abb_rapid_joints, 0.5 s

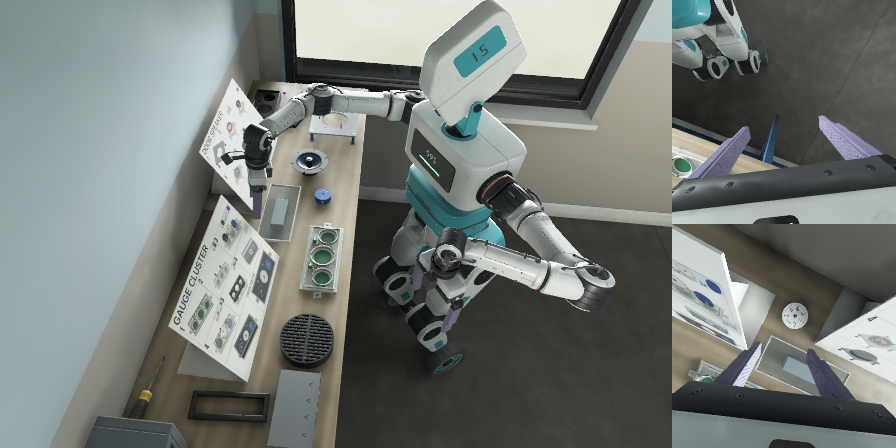R joints 98 26 -87 60 -92 94 49, 622 -214 152, 12 -2 -99, -25 -97 -1, 84. L joints 138 76 -125 127 106 -94 48, 335 330 151, 0 0 -100, 0 100 0, 128. Torso joints 350. Base. Camera 881 798 1225, -31 -58 -75, -89 45 3
T_ROB_R: MoveAbsJ [97.6,25.8,-87.4,59.9,-92.2,93.6,48.5], vmax, fine, tool0;
T_ROB_R: g_MoveTo 83.8;
T_ROB_L: MoveAbsJ [138.5,76.1,-125.0,126.5,105.9,-93.7,47.6], vmax, fine, tool0;
T_ROB_L: g_MoveTo 128.0;
Set_torso [349.9];
Set_base [0.0,0.0,0.0];

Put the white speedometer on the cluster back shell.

T_ROB_R: MoveAbsJ [91.7,17.1,-88.3,33.3,-94.7,83.4,23.2], vmax, fine, tool0;
T_ROB_L: MoveAbsJ [138.5,76.0,-125.0,126.6,105.9,-93.7,47.7], vmax, fine, tool0;
